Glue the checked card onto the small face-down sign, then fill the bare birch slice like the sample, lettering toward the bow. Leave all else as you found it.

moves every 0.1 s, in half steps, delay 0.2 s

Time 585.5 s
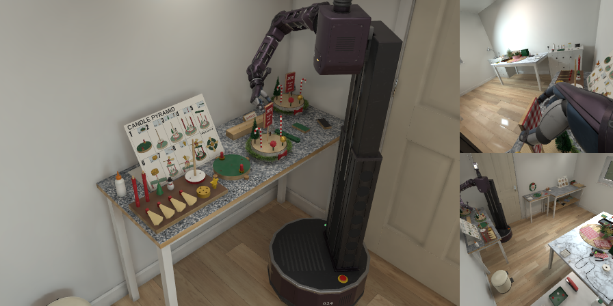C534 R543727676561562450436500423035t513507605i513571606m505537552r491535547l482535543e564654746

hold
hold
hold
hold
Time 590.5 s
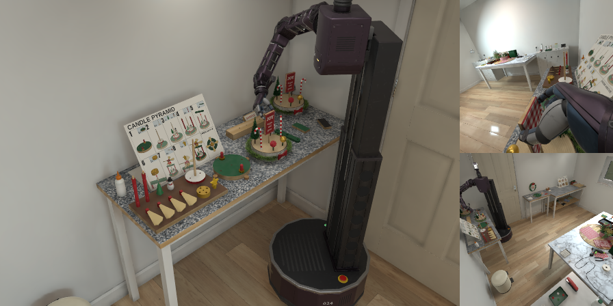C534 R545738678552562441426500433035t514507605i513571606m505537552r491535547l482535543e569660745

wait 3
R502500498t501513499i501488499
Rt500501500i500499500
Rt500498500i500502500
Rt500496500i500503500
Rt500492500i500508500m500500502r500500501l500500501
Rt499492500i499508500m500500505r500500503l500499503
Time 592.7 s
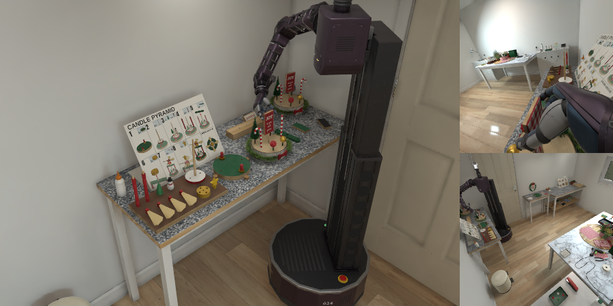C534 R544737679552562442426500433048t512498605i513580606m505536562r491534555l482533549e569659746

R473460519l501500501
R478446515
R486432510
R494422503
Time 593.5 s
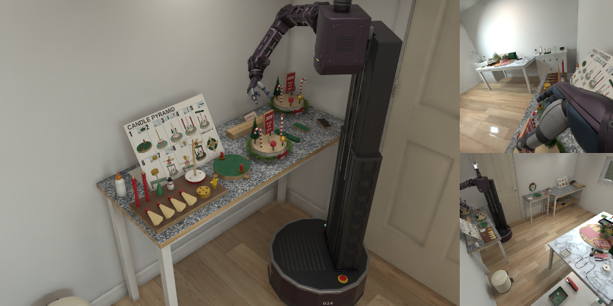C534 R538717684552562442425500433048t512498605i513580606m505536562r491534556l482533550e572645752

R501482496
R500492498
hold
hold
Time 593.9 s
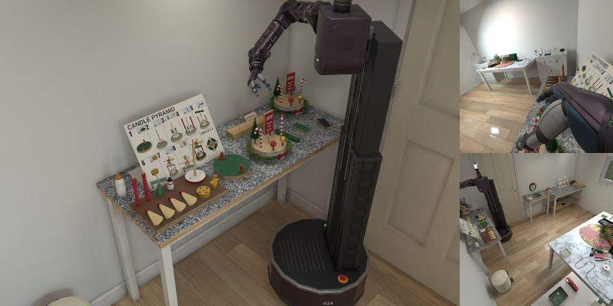C534 R538710684552562442426500433048t512498605i513580606m505536562r491534556l482533550e574642753

hold
hold
hold
hold
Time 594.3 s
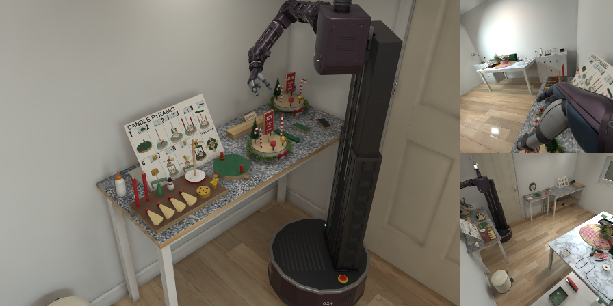C534 R538710684552562442426500433048t512498605i513580606m505536562r491534556l482533550e574642753

hold
hold
hold
hold
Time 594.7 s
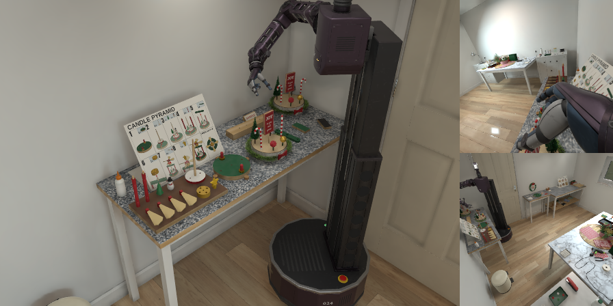C534 R538710684552562442426500433048t512498605i513580606m505536562r491534556l482533550e574642753

done
